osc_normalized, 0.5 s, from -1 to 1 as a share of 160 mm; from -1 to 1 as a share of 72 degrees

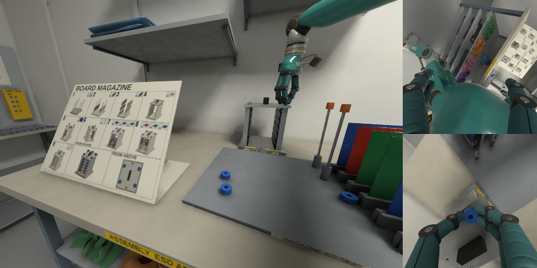R 307 -666 212, 0 0 -100, 28 96 0, 15, tips 0 -17 146, 12 15 146, -12 16 146. L 94 362 85, 40 -71 -58, 61 -27 75, 126, tips 0 75 145, 12 -74 147, -12 -74 147. Base. Head -46 16. Camera 173 -67 228, 67 -69 -28, -72 -70 0

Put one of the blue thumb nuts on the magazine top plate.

[0.002, 0.002, 0.000, 0.008, -0.003, -0.604, 0.99, 0.000, -0.010, 0.003, 0.000, 0.007, 0.002, 0.000, 0.010, 0.005, 0.000, 0.000, 0.000, 0.000, 0.000, 0.000, -1.00, 0.000, 0.000, 0.000, 0.000, 0.000, 0.000, 0.000, 0.000, 0.000, 0.000, 0.000, 0.000, 0.000, 0.000]
